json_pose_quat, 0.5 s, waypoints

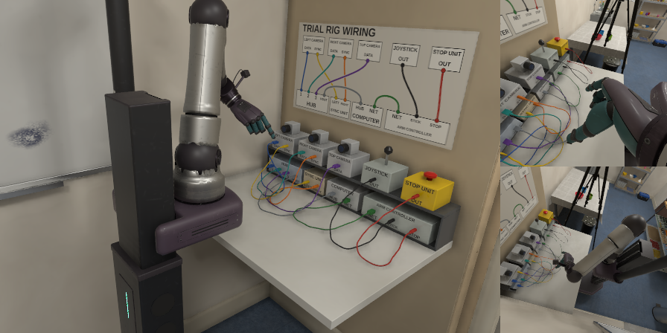R 430 174 303, 51 0 -86, -1 -100 0, 71, tips 16 -12 123, 15 106 124, 7 44 74, -10 40 66, -21 39 60. Base. Camera -447 -806 683, 60 71 -36, 77 -64 4
{"arm": {"position": [0.430, 0.174, 0.303], "rotation": [0.000, -0.964, 0.005, -0.265], "gripper": 0.071, "thumb": [0.016, -0.012, 0.123], "index": [0.015, 0.106, 0.124], "middle": [0.007, 0.044, 0.074], "ring": [-0.010, 0.040, 0.066], "little": [-0.021, 0.039, 0.060]}, "base": [0.000, 0.000, 0.000]}

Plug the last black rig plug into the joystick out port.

{"done": true}
